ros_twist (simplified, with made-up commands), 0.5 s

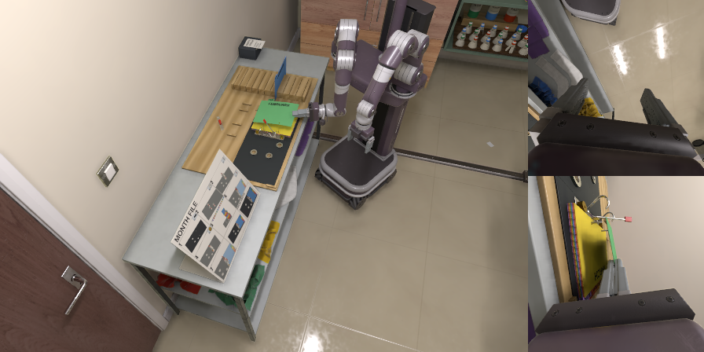R 461 -138 80, 77 -63 -7, 11 2 99, 1. L 403 230 113, 0 0 -100, 0 100 0, 94. Base. Camera 1416 864 1482, -34 -47 -81, -75 65 -6

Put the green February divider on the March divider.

right_twist: {linear: {x: 0.028, y: 0.014, z: -0.003}, angular: {x: 0.00, y: 0.00, z: 0.02}}
right_gripper: {position: 0.000}
left_twist: {linear: {x: 0.000, y: 0.000, z: 0.000}, angular: {x: 0.00, y: 0.00, z: 0.00}}
left_gripper: {position: 0.094}
cmd_vel: {linear: {x: 0.000, y: 0.000}, angular: {z: 0.000}}
